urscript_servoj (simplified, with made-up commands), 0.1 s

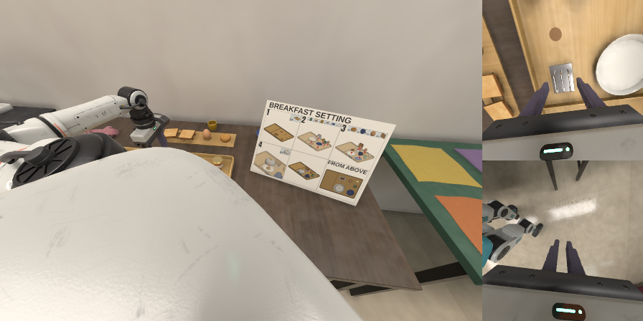R joints 79 96 -70 132 -83 97 10, 289 -391 1009, 0 0 -100, 44 -90 0, 18. L joints 105 131 -107 101 -100 87 -70, 127 645 889, 0 0 -100, -67 -74 0, 72. Torso joints 397. Base. Head 54 46. Camera 117 66 1368, 41 57 -72, 81 -58 0
right: servoj([1.3865, 1.6726, -1.2169, 2.2992, -1.4436, 1.6906, 0.1765])
right: rq_move(219)
left: servoj([1.8270, 2.2778, -1.8616, 1.7683, -1.7501, 1.5128, -1.2138])
left: rq_move(112)
set_torso([0.397])
set_base([0.000, 0.000, 0.0000])
set_head([0.9496, 0.8007])

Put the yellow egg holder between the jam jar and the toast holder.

left: servoj([1.8190, 2.2707, -1.7533, 1.7824, -1.7227, 1.6137, -1.2019])
left: rq_move(104)
set_base([0.000, 0.000, -0.0004])
